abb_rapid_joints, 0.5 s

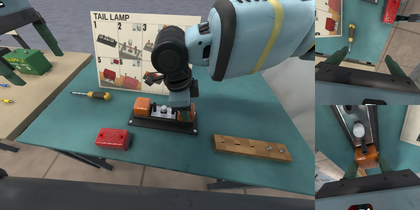R joints 143 14 -104 105 106 -97 2, 437 -77 79, 0 -34 -94, 99 -10 4, 55. L joints 153 58 -89 108 -65 110 -40, 437 301 235, 0 0 -100, -100 9 0, 110. Torso joints 331. Base. Head 4 52. Camera 213 5 385, 61 4 -79, 6 -100 0
T_ROB_R: MoveAbsJ [143.1,14.1,-104.1,104.8,106.3,-96.9,2.1], vmax, fine, tool0;
T_ROB_R: g_MoveTo 55.1;
T_ROB_L: MoveAbsJ [152.5,57.8,-88.8,108.1,-65.1,109.9,-40.3], vmax, fine, tool0;
T_ROB_L: g_MoveTo 110.0;
Set_torso [331.2];
Set_base [0.0,0.0,0.0];
Set_head [3.6,52.0];

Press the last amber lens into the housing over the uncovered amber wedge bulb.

T_ROB_R: MoveAbsJ [142.6,15.2,-104.2,104.9,105.7,-96.5,1.2], vmax, fine, tool0;
T_ROB_R: g_MoveTo 47.2;
T_ROB_L: MoveAbsJ [152.5,57.7,-88.8,108.0,-65.1,109.9,-40.3], vmax, fine, tool0;
